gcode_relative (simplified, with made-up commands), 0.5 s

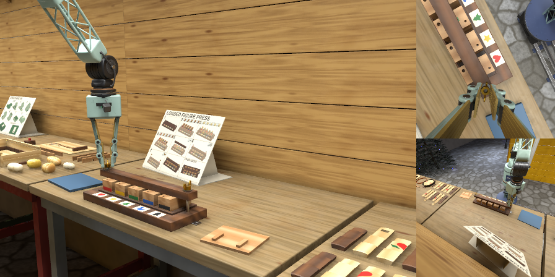R 821 194 972, 0 0 -100, -82 57 -1, 20. Base. Camera -4 -1063 1306, 73 66 -17, 67 -74 -1

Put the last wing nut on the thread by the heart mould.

G91 G1 X-0.8 Y-0.5 Z-0.2 A0.2 B0.0 C0.0 S56.9
